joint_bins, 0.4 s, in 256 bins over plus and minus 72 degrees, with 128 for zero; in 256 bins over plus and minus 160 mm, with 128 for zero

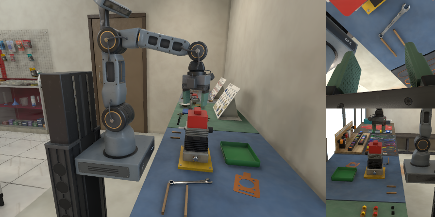R joints 2 -8 111 -1 77 -66, 390 -13 310, 0 -1 -100, 90 -44 0, 64. Torso joints 520. Base. Camera 382 -715 456, -16 96 -25, 99 17 1

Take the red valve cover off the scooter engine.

108 132 125 128 127 107 158 128 128 128 128
